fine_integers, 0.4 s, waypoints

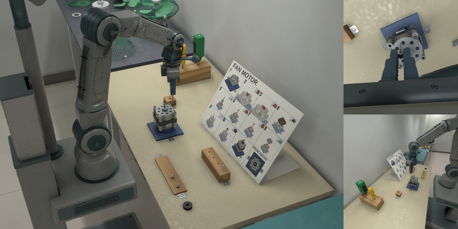R 427 142 186, 0 0 -100, -34 -94 0, 8. Base. Camera -139 -1171 1112, 32 74 -59, 92 -40 -1
42665,14170,18590,-30940,5384,-31,791,0,0,0

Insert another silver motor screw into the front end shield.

42276,17109,17557,-30901,5364,-21,0,-17,0,-2
